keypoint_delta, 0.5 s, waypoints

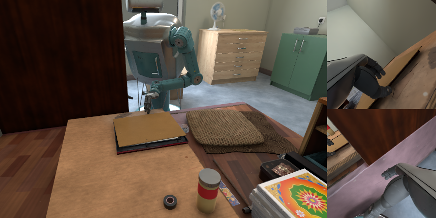R -250 585 1287, 82 54 -19, -45 40 -80, 96, tips 15 -12 123, 21 106 124, 4 106 125. L -84 514 1033, -10 74 -66, 11 67 74, 34, tips 15 -22 124, 21 -71 126, 4 -71 125. Camera 616, 1 44 90, 100 -2 0

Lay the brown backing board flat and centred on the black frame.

R500500500500500500500500500 L527499484501501501501501501t500500500i501501500m500500500
